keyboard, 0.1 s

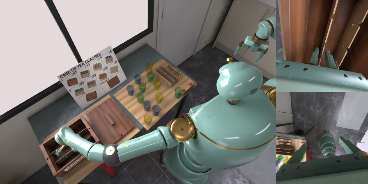R 623 749 694, -1 100 1, 89 1 -46, 110. L -411 1000 236, -1 100 1, -64 -1 76, 22. Base. Camera 1066, -4 85 52, 100 5 0

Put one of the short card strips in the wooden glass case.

L> r3
